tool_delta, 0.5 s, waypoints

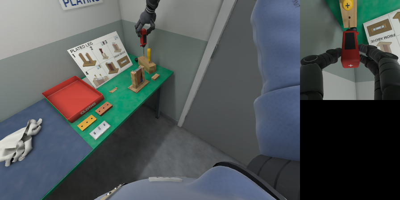R -49 334 954, -27 87 42, -89 -6 -45, 36, tips 0 -29 176, 15 28 178, -15 31 178. Base. Camera 619, 0 76 65, 100 0 0

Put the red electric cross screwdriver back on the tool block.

R524499539500500500485t500520494i500486496m500483495 B500500500
